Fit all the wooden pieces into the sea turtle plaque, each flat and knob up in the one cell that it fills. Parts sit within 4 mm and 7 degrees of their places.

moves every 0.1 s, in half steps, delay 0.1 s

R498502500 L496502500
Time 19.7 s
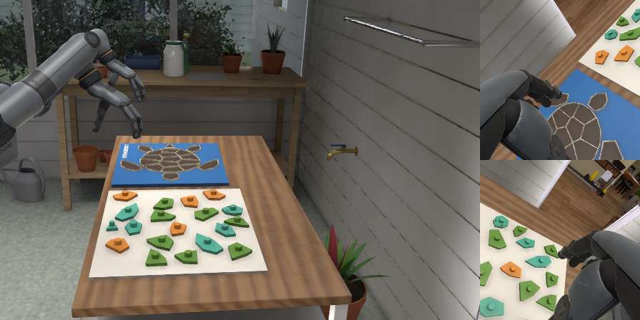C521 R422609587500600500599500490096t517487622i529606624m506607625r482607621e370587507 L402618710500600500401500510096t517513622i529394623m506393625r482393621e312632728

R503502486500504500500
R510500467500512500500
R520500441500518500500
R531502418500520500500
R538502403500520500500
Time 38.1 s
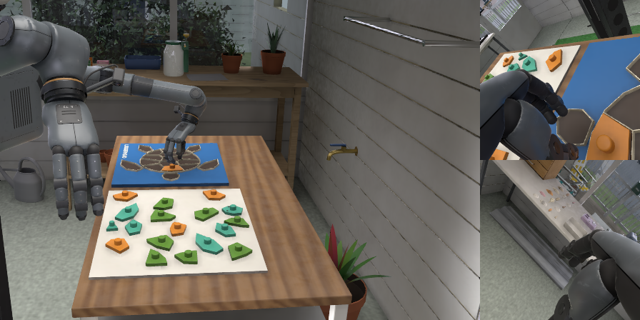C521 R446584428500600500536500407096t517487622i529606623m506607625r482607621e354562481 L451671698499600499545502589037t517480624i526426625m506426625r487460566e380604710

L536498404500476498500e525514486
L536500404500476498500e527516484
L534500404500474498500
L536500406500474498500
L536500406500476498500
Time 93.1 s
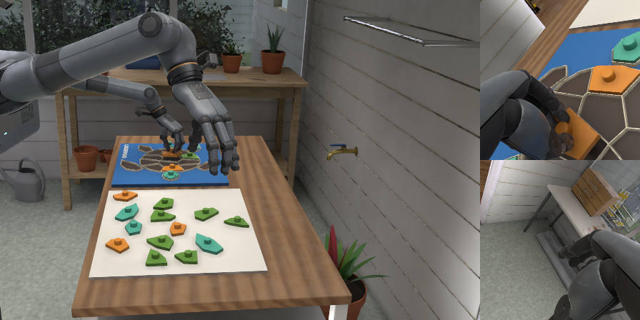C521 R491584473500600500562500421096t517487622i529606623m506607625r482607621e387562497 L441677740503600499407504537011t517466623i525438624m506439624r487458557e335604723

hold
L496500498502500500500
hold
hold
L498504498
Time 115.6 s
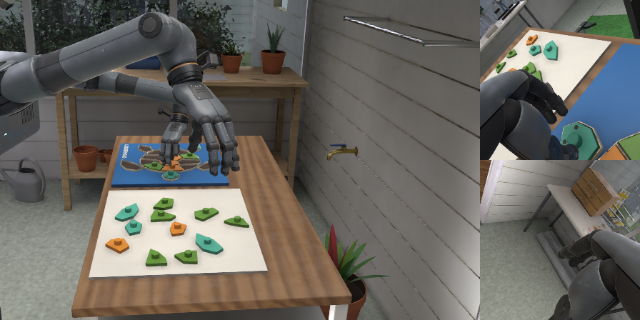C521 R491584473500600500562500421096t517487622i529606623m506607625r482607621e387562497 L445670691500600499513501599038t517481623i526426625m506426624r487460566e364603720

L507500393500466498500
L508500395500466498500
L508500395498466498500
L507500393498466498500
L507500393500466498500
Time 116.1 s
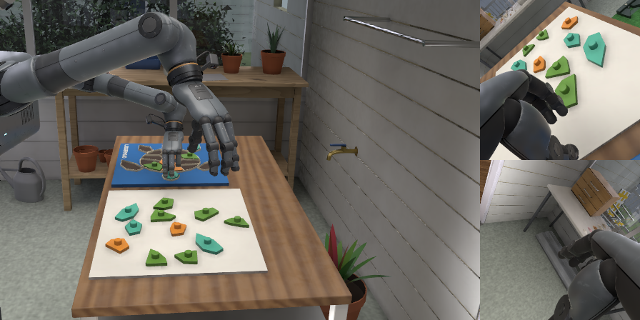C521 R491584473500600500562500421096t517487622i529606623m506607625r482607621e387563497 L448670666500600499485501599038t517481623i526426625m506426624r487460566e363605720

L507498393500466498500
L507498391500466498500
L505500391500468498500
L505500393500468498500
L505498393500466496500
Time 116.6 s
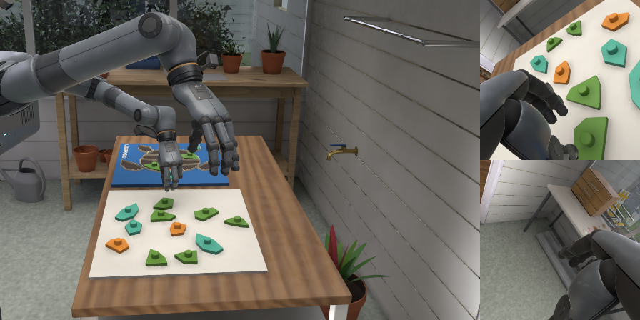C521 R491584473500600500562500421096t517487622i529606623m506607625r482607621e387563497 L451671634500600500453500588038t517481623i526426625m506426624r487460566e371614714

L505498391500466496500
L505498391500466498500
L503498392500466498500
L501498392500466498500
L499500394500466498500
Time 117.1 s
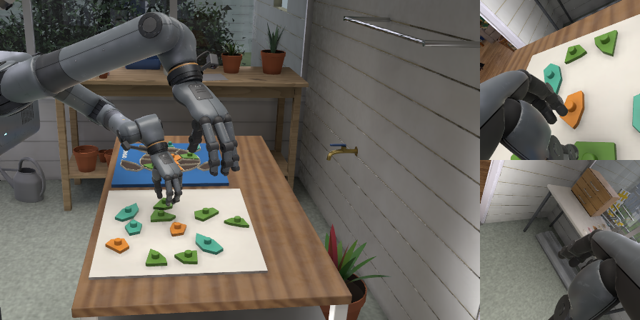C521 R491584473500600500562500421096t517487622i529606623m506607625r482607621e387563497 L452670605500600500427500569038t517481623i526426625m506426624r487460566e381632695

L499500394500468500500
L499500394500468500500
L497500394500466498500
L495508394500466498500
L495524394500468500500
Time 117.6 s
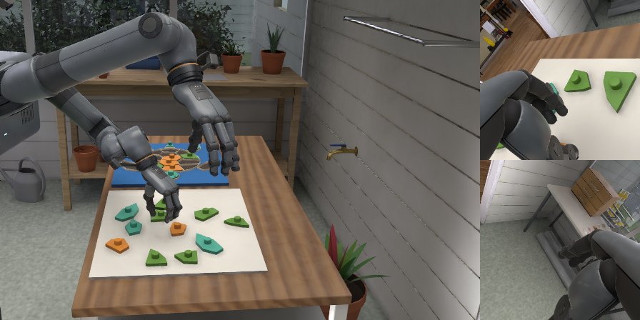C521 R491584473500600500562500421096t517487622i529606623m506607625r482607621e387563497 L453671576500600501410500543038t517481623i526426625m506426624r487460566e390641666

L496534402500472500500
L497532414500476500500e510490405
L496528434500482500500
L495526456500490498500
L497518476500496498500
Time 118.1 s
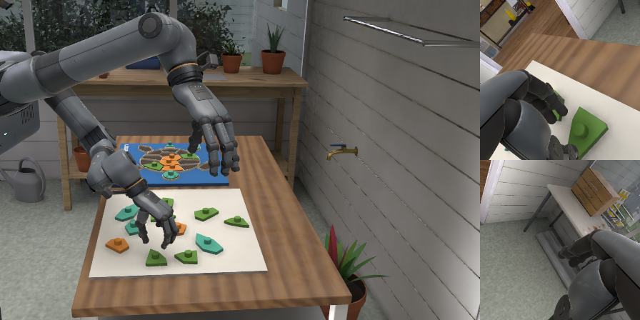C521 R491584473500600500562500421096t517487622i529606623m506607625r482607621e387562496 L453679554500600502403499524038t517481623i526426625m506426624r487460566e391640643

L498508492
hold
hold
hold
L498516500t500495500i499505500m500505500
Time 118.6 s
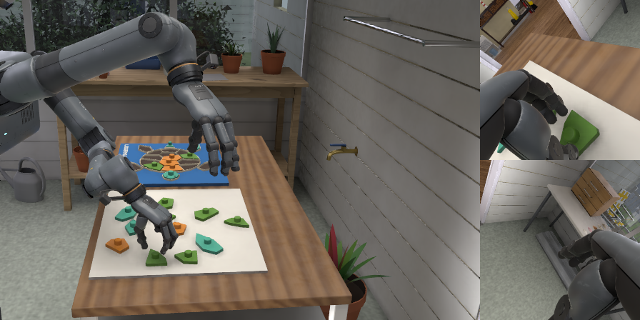C521 R491584473500600500562500421096t517487622i529606623m506607625r482607621e387562496 L453680553500600502403500524038t517481623i526426625m506426624r487460566e391640642

L500528500t500489500i499511500m500510500
L498526502t500489501i499512500m500511501
L498516502t500490501i499511500m500511501
L498508502t500492500i499506500m500505500
Lt500499499i500501499m500501499
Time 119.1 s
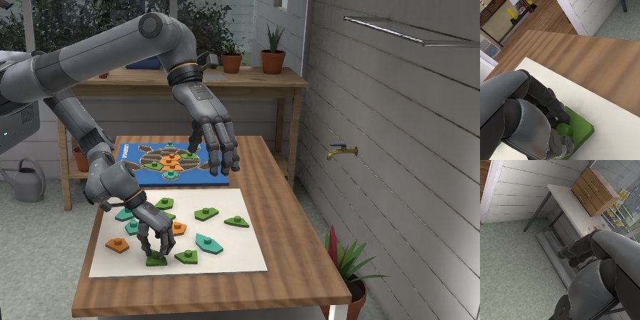C521 R491584473500600500562500421096t517487622i529606623m506607625r482607621e387562496 L453684553500600501403500524014t517470625i525439625m506439626r487460566e390641642

Lt501492497i500504498m500503498r500500499
L498502500t502485495i499508497m500507497r500500497
L498492500t502480493i499510497m500509496
L498480502500500500500r500500497
L498468502i499510497m500509496r500500497
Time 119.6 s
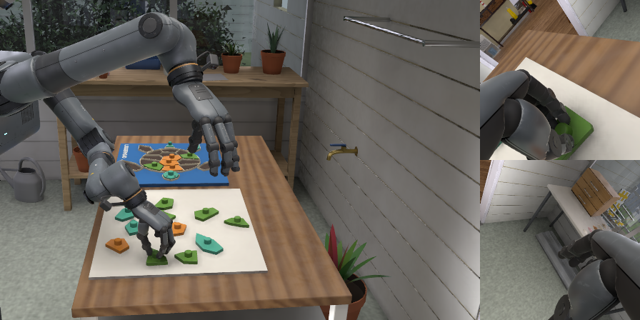C521 R491584473500600500562500421096t517487622i529606623m506607625r482607621e387562496 L453683553500600501403500524011t517468623i525440624m506439624r487460563e391641642

L498464502r500500497
L496474500r500500497
hold
Lr500499497
hold
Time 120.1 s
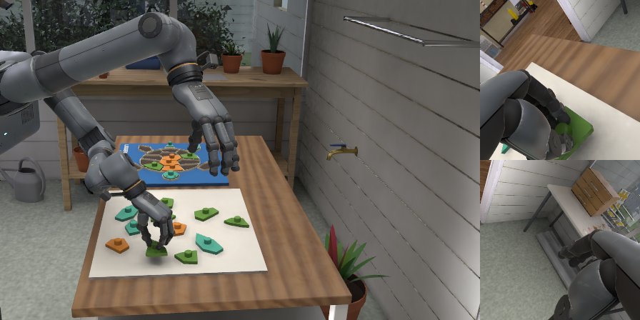C521 R491584473500600500562500421096t517487622i529606623m506607625r482607621e387562496 L453677553500600501403499524011t517468623i525440625m506440624r487459559e391640642

L498498504e510492501
L499488520500506500500r500499499e520488525
L500478540500514500500e519490547
L502476566500518500500e508496570
L501480586500522500500e499500586
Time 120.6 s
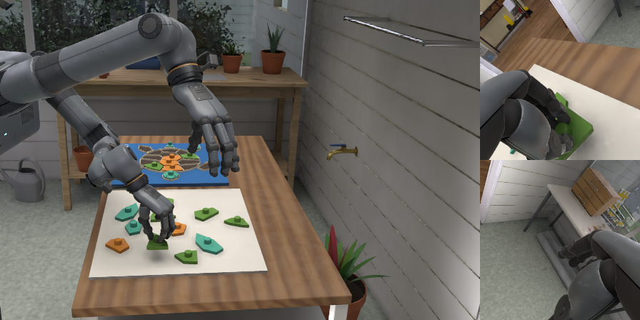C521 R491584473500600500562500421096t517487622i529606623m506607625r482607621e387562496 L453673562500600501405500532011t517467623i525440625m506440624r487458557e394639652

L502488600500522500500e492498599
L503496608500522500500e484492603
L505500610500522500500e478486604
L503502608500524500500e474478600
L503502608500524500500e472470594
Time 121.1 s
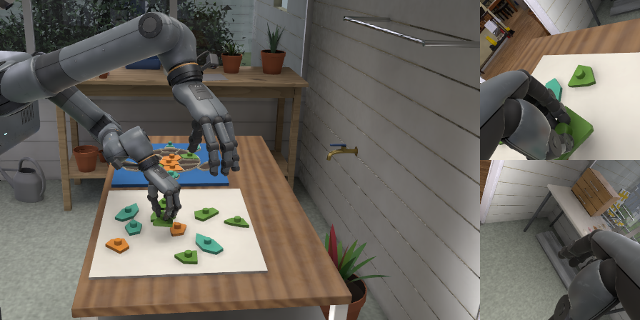C521 R491584473500600500562500421096t517487622i529606623m506607625r482607621e387562497 L454671590501600501414500552011t517467623i525440625m506440624r487458557e387637681

L503502608500522500500e472462590
L503504608500522500500
L503504608500522500500
L505502608500522500500
L505502610500522500500
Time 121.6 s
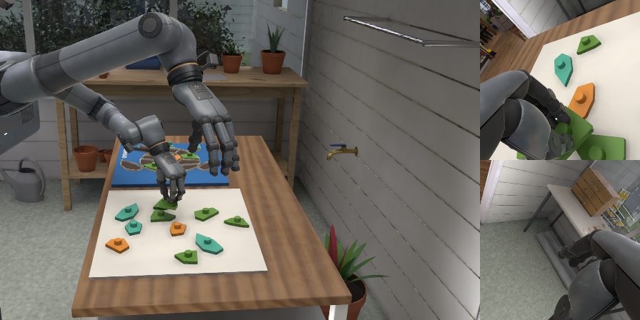C521 R491584473500600500562500421096t517487622i529606623m506607625r482607621e387562497 L455672620501600500427501569011t517467623i525440625m506440624r487458557e376624705

L503502608500524500500
L501504608500524500500
L503504608502522502500
L503504608502522502500
L503502608500524502500
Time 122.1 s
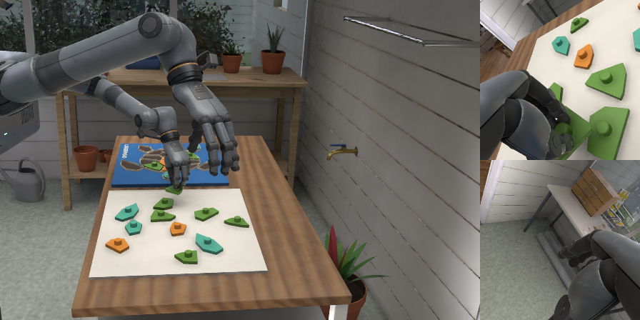C521 R491584473500600500562500421096t517487622i529606623m506607625r482607621e387562497 L457672650502600500444501583011t517467623i525440625m506439624r487458557e368605718

L503502610498524500500
L503502608498524500500
L501502608500524500500
L501502606500524502500
L501502608500524502500
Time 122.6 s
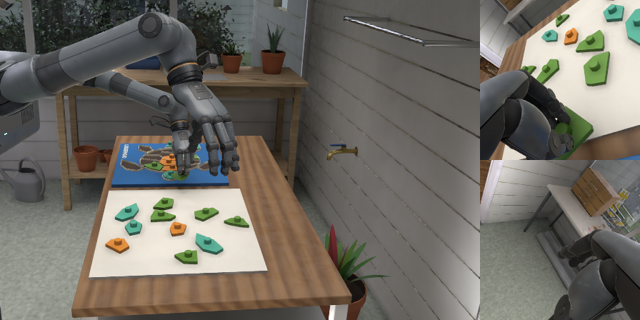C521 R491584473500600500562500421096t517487622i529606623m506607625r482607621e387562497 L458671681502600499463502593011t517467623i525440625m506440624r487458557e365601720

L503502608500524500500
L505502608500522500500
L505502608500522500500
L503504606500522500500
L502512590502518500500
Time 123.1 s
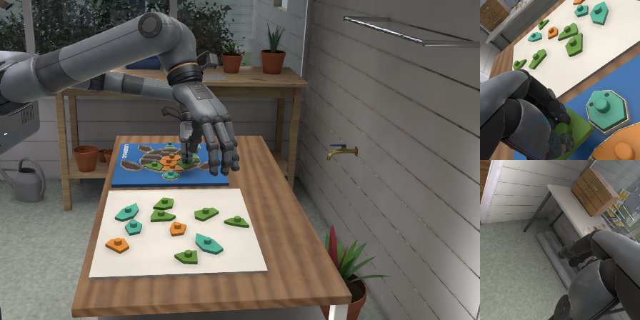C521 R491584473500600500562500421096t517487622i529606623m506607625r482607621e387562497 L459671708502600497481503598011t517467623i525440625m506440624r487458557e369604718

L500520568502514500500
L499528542502508502500
L497530522502504502500
L497520508
hold
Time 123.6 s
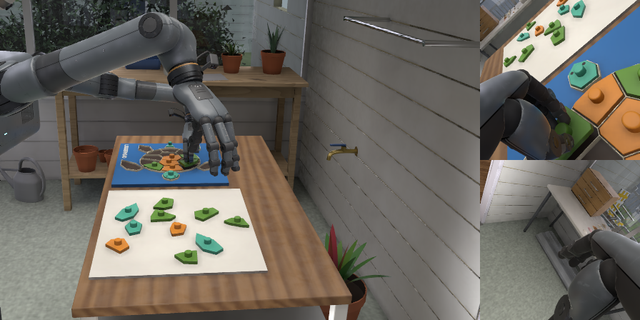C521 R491584473500600500562500421096t517487622i529606623m506607625r482607621e387562497 L459678722501600497490503599011t517467623i525440625m506440624r487458557e383608710

hold
hold
hold
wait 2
L494498496
hold
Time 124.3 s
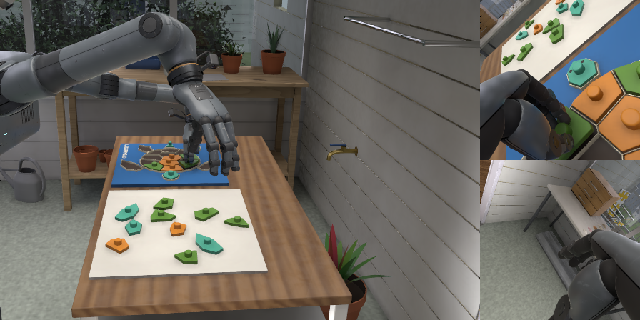C521 R491584473500600500562500421096t517487622i529606623m506607625r482607621e387562497 L459678722501600498490502599011t517467623i525440625m506440624r487458557e382608710

L494500496
hold
Lt502483494i499511496r500499499
L496500496
L496504496
L496508498
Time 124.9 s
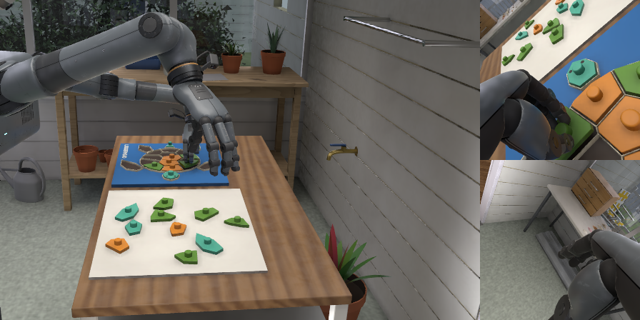C521 R491584473500600500562500421096t517487622i529606623m506607625r482607621e387562497 L459678722501600498490502599011t517468623i525440624m506440624r486457556e382609710

L496512498
L494512496
L494512496
L494508496
hold
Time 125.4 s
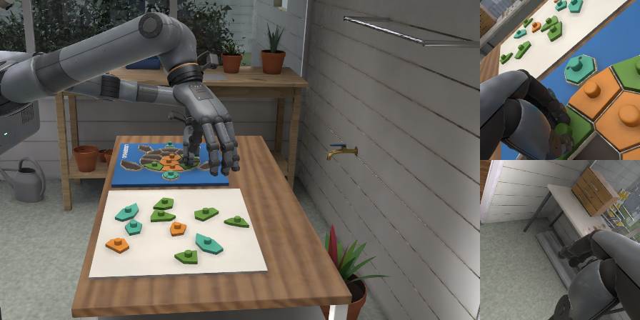C521 R491584473500600500562500421096t517487622i529606623m506607625r482607621e387562497 L459681722501600498490502599011t517468623i525440624m506440624r486457556e384610708

hold
hold
Lt501491497i500505498m500504498
L494502496t499500500i500501500m500501500
Lt500501500i500499500m500499500
Lt500501500i500498500m500498500
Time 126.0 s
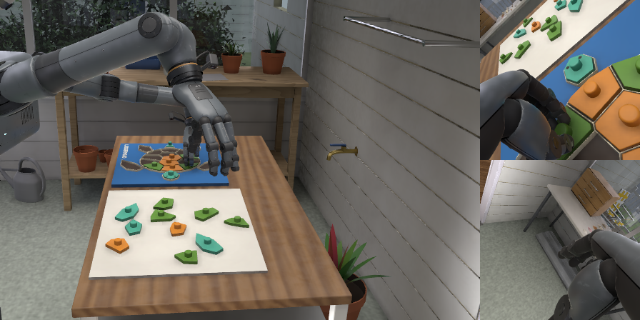C521 R491584473500600500562500421096t517487622i529606623m506607625r482607621e387562497 L459681722501600498490502599013t516469623i525439625m506439625r486457556e384610708

L494502498t500502500i500498500m500498500
L494498498t500503500i500497500m500497500
L494488496t500510501i501490500m500491500r500502504
L494474496500498500500t500511500i501489500m500490500r500503506
L497464488500492500500t500507500m500492500r500502508e489482513
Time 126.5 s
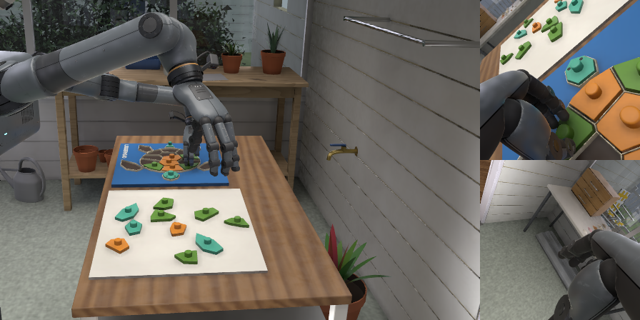C521 R491584473500600500562500421096t517487622i529606623m506607625r482607621e387562497 L459678722500600498490502599032t516478624i526429625m506430625r487459560e382609710

L500460472500484500500e477484519
L505466450502474500500r500500504e465486524
L510474431502466500500
L513486413500464500500
L516494403500464498500r500500501
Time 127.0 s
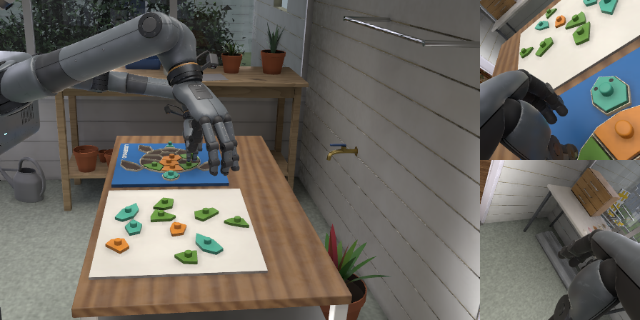C521 R491584473500600500562500421096t517487622i529606623m506607625r482607621e387562497 L463670707500600499465501594038t516480623i526426625m506426625r487460566e371603718

L518498399500464498500
L518500399500464498500
L518500401500464500500e512498495
L518500401500464500500
L520500401500464498500
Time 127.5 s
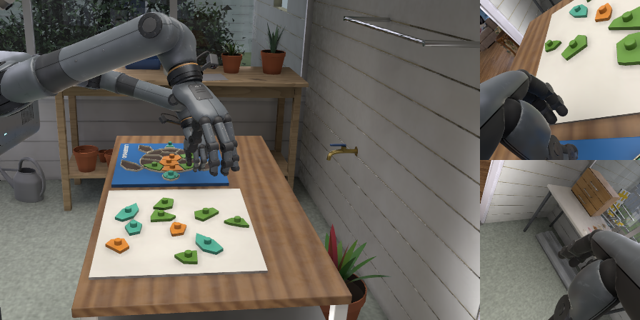C521 R491584473500600500562500421096t517487622i529606623m506607625r482607621e387563497 L468670683500600500439500579038t516480623i526426625m506426625r487460567e368601719

L520500401500464498500
L520498399502464498500
L520498399502464498500
L522498400500464498500
L522502400500462498500
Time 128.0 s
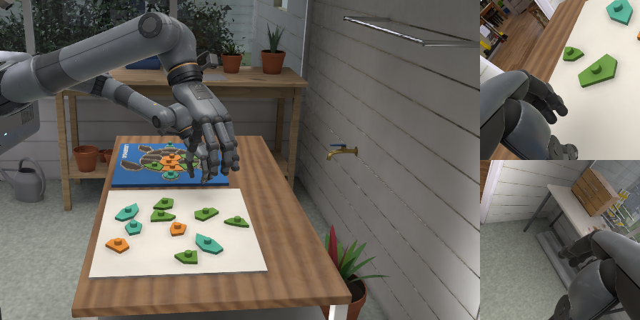C521 R491584473500600500562500421096t517487622i529606623m506607625r482607621e387563497 L475670653500600501415500552038t516480623i526426625m506426625r487460567e377610712

L520512403500462500500
L518524405500464500500
L517530413500470498500
L514528427500478498500
L509526447500486500500
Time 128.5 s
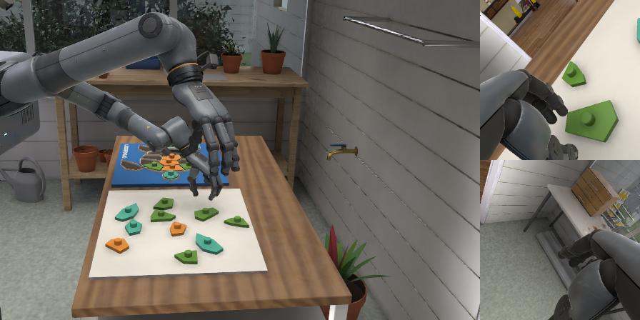C521 R491584473500600500562500421096t517487622i529606623m506607625r482607621e387563497 L481676628500600501403500525038t516480623i526426625m506426625r487460567e387626694

L506522466500492500500
L501512486
L498504496
hold
hold
hold
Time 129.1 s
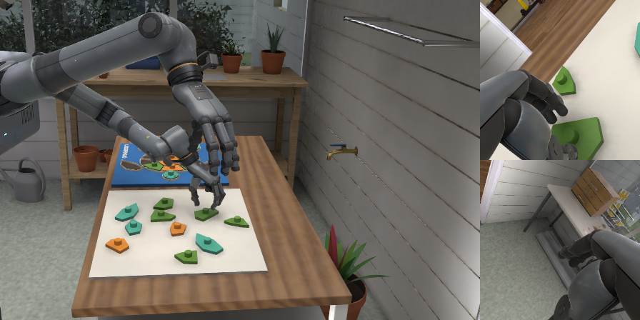C521 R491584473500600500562500421096t517487622i529606623m506607625r482607621e387563497 L482679623500600501402500521038t516480623i526426625m506426625r487460567e389629690

hold
L498500502
hold
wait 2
L498516502t500495500i499506500m500506500
L498528502t500489500i499511500m500511500
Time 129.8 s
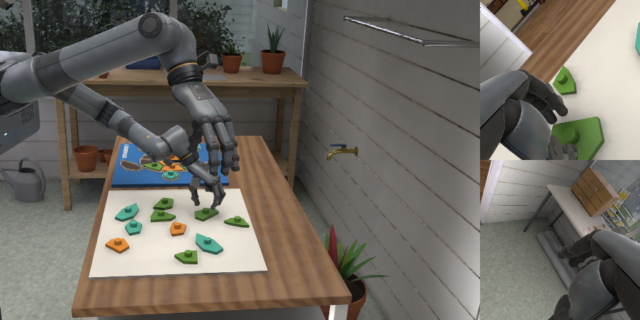C521 R491584473500600500562500421096t517487622i529606623m506607625r482607621e387563497 L482679624500600501402500522038t516480623i526426625m506426625r487460567e389629690

L496526500t500489500i499512500m500512500
L498516500t500490500i499509500m500511500
Lt500493500i499506500m500506500
Lt501499499i500502499m500501499
Lt502492497i500505498m500503497r500500498
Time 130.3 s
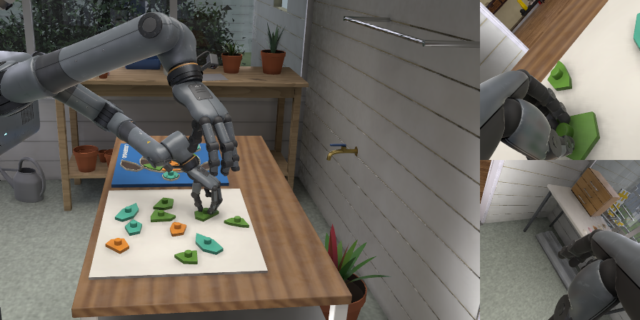C521 R490584473500600500562500421096t517487622i529606623m506607625r482607621e387563497 L482684624500600501402500522014t516469624i525439625m506440625r487460567e389630689

L496502500t502484494i499509496m500507496r500500497
L496492500t502482494i499510497m500507497r500500497
L496480500i499511496m500507497r500500497
L498466500r500500497
L498462500r500500497
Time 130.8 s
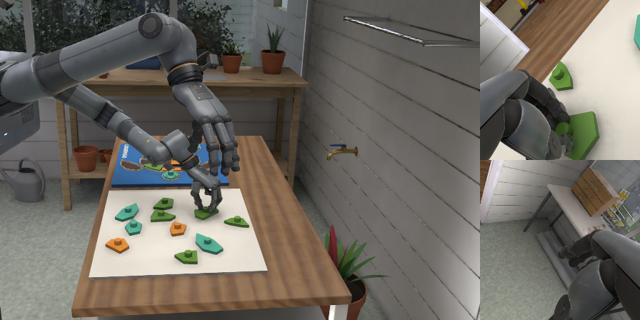C521 R491584473500600500562500421096t517487622i529606623m506607625r482607621e387563497 L482681624500600501402500521012t516468623i525439625m506441624r487460563e389629690

L498474500i499510497r500500497
hold
Lr500499497
hold
L496498504
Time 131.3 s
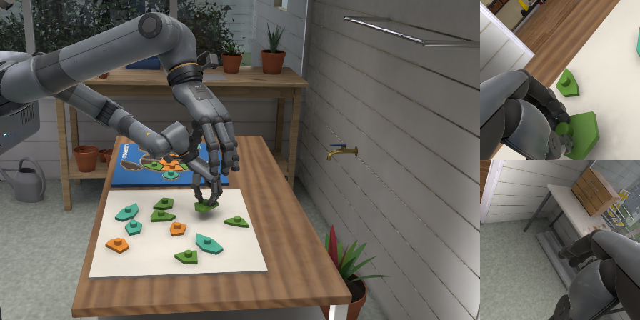C521 R491584473500600500562500421096t517487622i529606623m506607625r482607621e387563497 L482677624500600501402500522012t516468623i525439625m506441624r487459558e389628690

L493488518500504500500i499511496r500499499
L490478537500508500500
L486474559500512498500e487468543
L481480579500514498500
L478490594500514500500
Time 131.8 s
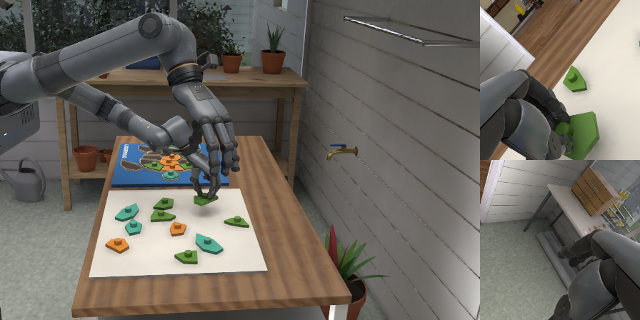C521 R491584473500600500562500421096t517487622i529606623m506607625r482607621e387562497 L480672634501600501404500528011t516468623i525439625m506441624r487458557e384622701

L476498598500516500500
L476502600500516500500
L478502600500514500500
L478502600500514500500
L476502602500516500500
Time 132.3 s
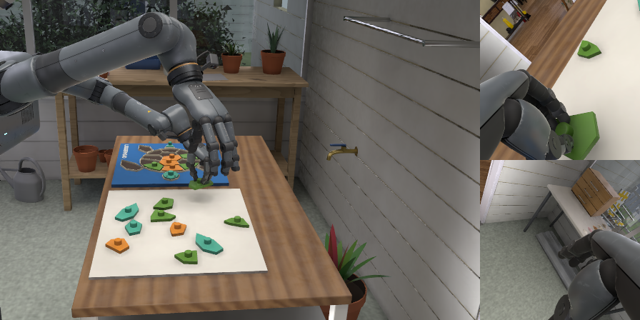C521 R491584473500600500562500421096t517487622i529606623m506607625r482607621e387562497 L474671661502600501409501542011t516468623i525439625m506441624r487458557e371609716

L476502602498516500500
L476502600498514500500
L476502600500514500500
L476502600500516500500
L476502600500516500500
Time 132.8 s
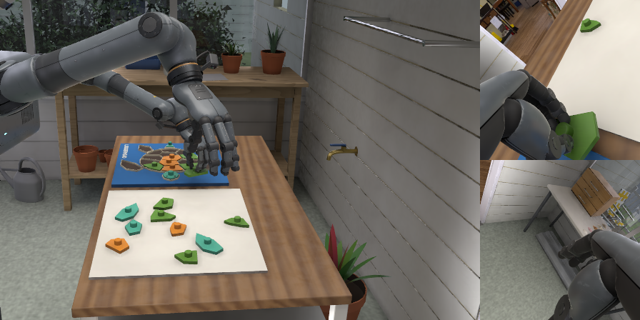C521 R491584473500600500562500421096t517487622i529606623m506607625r482607621e387562497 L469671686502600500415502553011t516468623i525439625m506441624r487458557e363597722

L474502600500516500500
L474502602500516500500
L476502602498516500500
L476502600498514500500
L476504596500514500500e521526491
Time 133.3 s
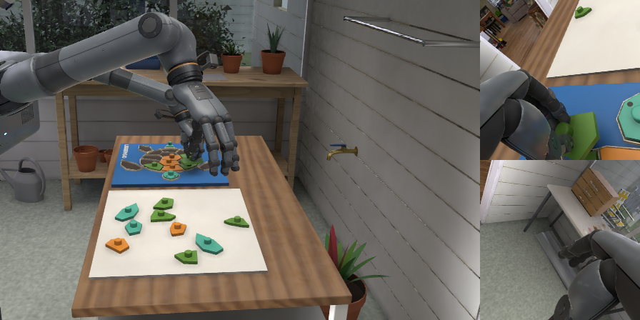C521 R491584473500600500562500421096t517487622i529606623m506607625r482607621e387562497 L462671716503600499424503565011t516468623i525439625m506441624r487458557e359597723

L479512583502512500500
L484518565502510500500
L488528541m500506498r500499500
L491530521500502500500
L495520508
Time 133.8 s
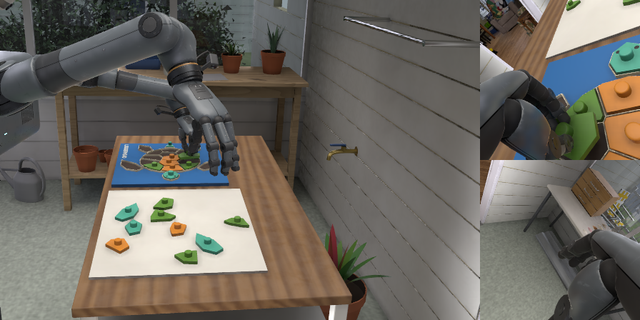C521 R491584473500600500562500421096t517487622i529606623m506607625r482607621e387562497 L458675734503600499430503571011t516468623i525439625m506441624r486458557e363602721

hold
hold
hold
hold
hold
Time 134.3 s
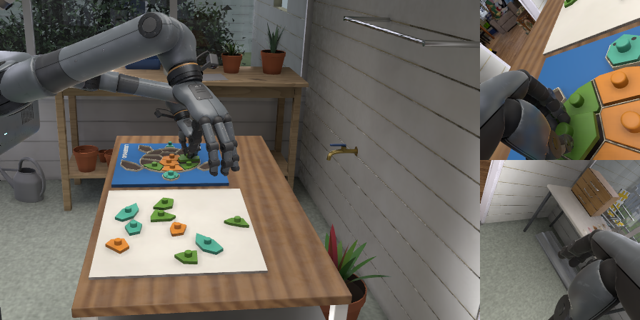C521 R491584473500600500562500421096t517487622i529606623m506607625r482607621e387562497 L458677735503600499430503572011t516468623i525439625m506441624r486457557e364604720

L494500498
hold
L496498498
hold
hold
L496504498
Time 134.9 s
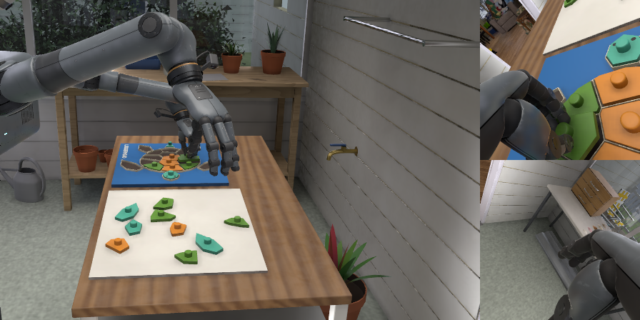C521 R491584473500600500562500421096t517487622i529606623m506607625r482607621e387562497 L458677735503600499430503572011t516468623i525439625m506441624r486457557e364603720

L498508498
L498512498
L496512498
L496512498
L496510498
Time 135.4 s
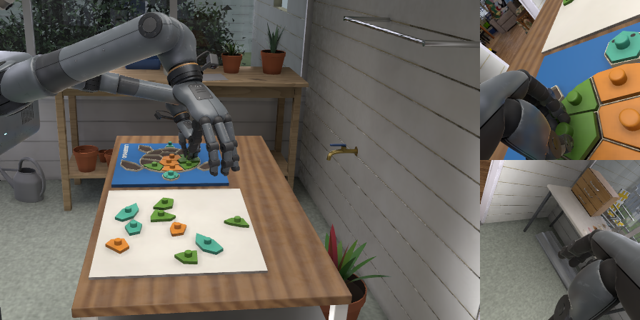C521 R491584473500600500562500421096t517487622i529606623m506607625r482607621e387562497 L458680735503600499430503572011t516468623i525439625m506441624r486457557e365605719

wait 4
Lt501491498i500506498m500503499
Lt500501500i500501500m500501500
Li500499500m500499500
L496500498t500501500i500498500m500498500
Lt500501500i500498500m500497500
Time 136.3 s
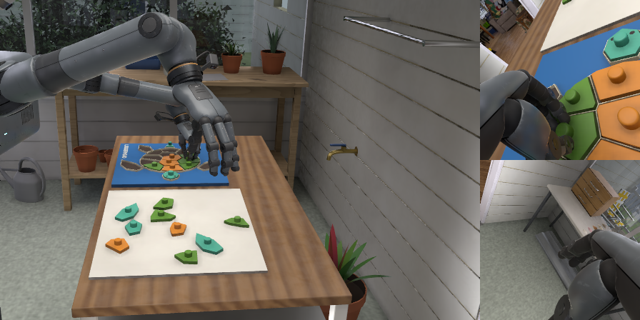C521 R491584473500600500562500421096t517487622i529606623m506607625r482607621e387562497 L458681735503600499430503572015t516470623i525437625m506439624r486457557e365606719

L496498500t500503500i500497500m500497500
L496486500t500510500i501491500m500490500r500501504
L496472496500502500500t501511500i501490500m500489500r500501505
L495464484500508500500t501507500r500501505
L492462468500514500500m500496500r500501505
L489466447500522500500r500501504
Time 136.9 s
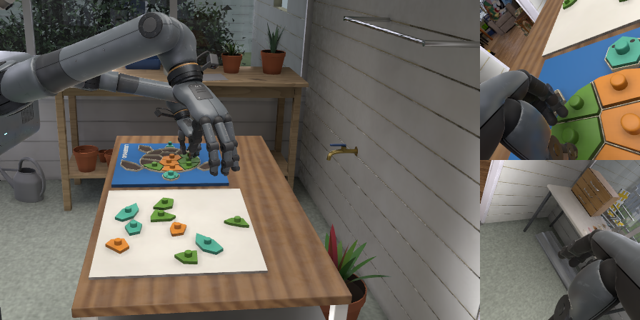C521 R491584473500600500562500421096t517487622i529606623m506607625r482607621e387562497 L458675733503600499433503574037t517480623i526427625m506427624r487458562e363602721

L487474427500528500500r500501504e506486502
L488486409500530500500
L486496399500532500500
L485498393500532500500
L485498393500530500500
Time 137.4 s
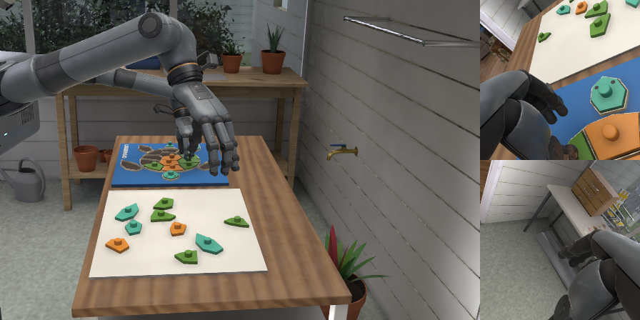C521 R491584473500600500562500421096t517487622i529606623m506607625r482607621e387563497 L456670710502600499456502590038t517481623i526426625m506426624r487460567e362598722

L485500393500530500500
L485500395500532500500e529518486
L485498395500532500500
L485498393500532500500
L487500393500530500500
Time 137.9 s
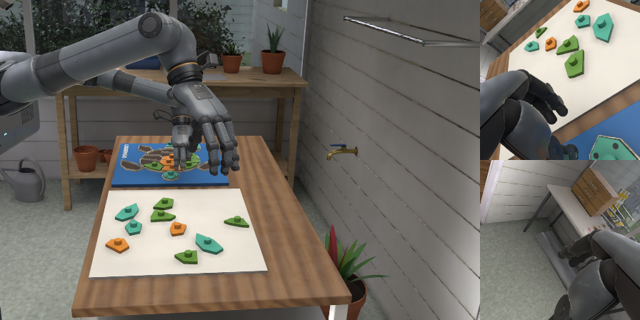C521 R491584473500600500562500421096t517487622i529606623m506607625r482607621e387563497 L453670680501600499484501599038t517481623i526426625m506426624r487460567e367602719

L487498395500530500500
L485498395500532500500
L485500395500532500500
L487500393500530498500e559532454
L487502393500530498500
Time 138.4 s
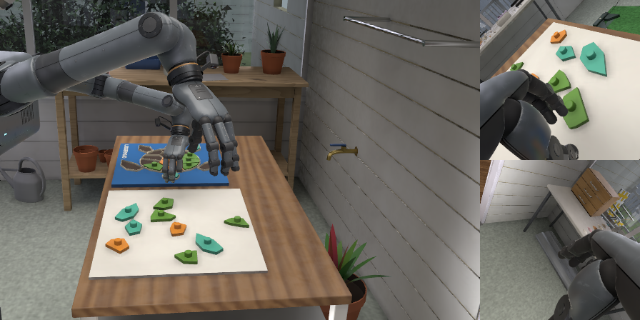C521 R491584473500600500562500421096t517487622i529606623m506607625r482607621e387563497 L451670651500600500514500599038t517481623i526426625m506426624r487460567e378610711

L487512395500532500500
L486526397500530500500
L488530407500526498500
L489528423500520498500
L491524444500512500500
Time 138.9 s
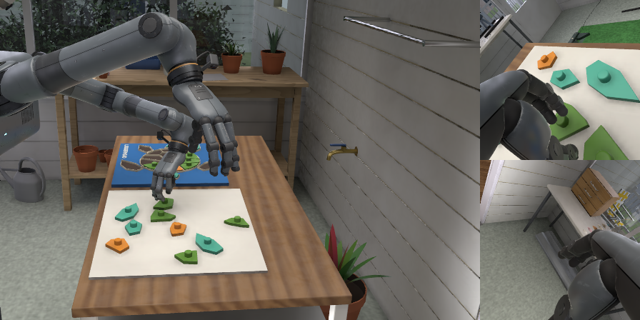C521 R491584473500600500562500421096t517487622i529606623m506607625r482607621e387563497 L449675623501600500540500591038t517481623i526426625m506426624r487460567e391619697

L492520462500506500500
L495512482
hold
hold
hold
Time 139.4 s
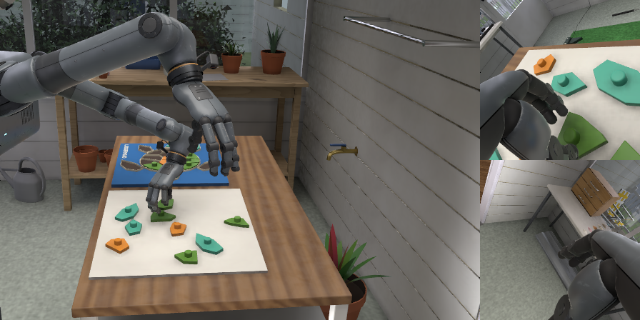C521 R491584473500600500562500421096t517487622i529606623m506607625r482607621e387563497 L448679616500600501544499590038t517481623i526426625m506426624r487460567e393621693

hold
L498514500t500495501i499506500m500505500
L500528500t500490501i499512500m500511500
L498526500t500489500i499513500m500512500
L498516502t500488500i499507500m500511500
